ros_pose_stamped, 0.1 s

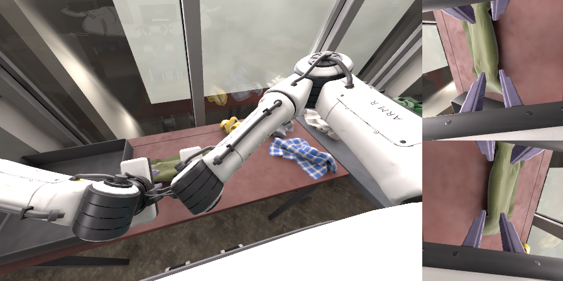R 382 -20 864, 57 0 -82, 82 0 57, 30. L 381 99 865, 57 0 -82, -82 0 -57, 30. Base. Head -14 49. Camera 146 -19 1278, 64 -16 -75, -25 -97 0
right_pose: {position: {x: 0.3816, y: -0.0204, z: 0.8640}, orientation: {x: 0.676, y: 0.675, z: 0.210, w: 0.208}}
right_gripper: {position: 0.0302}
left_pose: {position: {x: 0.3815, y: 0.0988, z: 0.8649}, orientation: {x: -0.676, y: 0.673, z: -0.211, w: 0.212}}
left_gripper: {position: 0.0298}
base: {forward: 0.0000, left: 0.0000, turn_left: 0.000}
head: {pan: -0.248, tilt: 0.851}

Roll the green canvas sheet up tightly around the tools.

right_pose: {position: {x: 0.3865, y: -0.0255, z: 0.8684}, orientation: {x: 0.709, y: 0.648, z: 0.202, w: 0.191}}
left_pose: {position: {x: 0.3864, y: 0.1034, z: 0.8693}, orientation: {x: -0.711, y: 0.646, z: -0.201, w: 0.193}}
